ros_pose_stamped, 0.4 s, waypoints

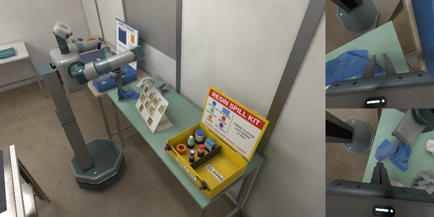R 410 -60 1038, 0 0 -100, 99 16 0, 3. L 450 102 931, 0 0 -100, 30 95 0, 28. Base. Camera -176 -1662 2094, 43 65 -63, 82 -57 -4
right_pose: {position: {x: 0.4096, y: -0.0604, z: 1.0382}, orientation: {x: 0.647, y: 0.762, z: 0.001, w: 0.000}}
right_gripper: {position: 0.0027}
left_pose: {position: {x: 0.4499, y: 0.1022, z: 0.9309}, orientation: {x: -0.154, y: -0.988, z: -0.002, w: 0.000}}
left_gripper: {position: 0.0280}
base: {forward: 0.0000, left: 0.0000, turn_left: 0.000}

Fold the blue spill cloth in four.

right_pose: {position: {x: 0.4095, y: -0.0604, z: 1.0383}, orientation: {x: 0.647, y: 0.762, z: 0.001, w: 0.000}}
right_gripper: {position: 0.0047}
left_pose: {position: {x: 0.4308, y: 0.0839, z: 0.9226}, orientation: {x: -0.328, y: -0.945, z: -0.001, w: 0.000}}
base: {forward: 0.0001, left: -0.0002, turn_left: 0.000}
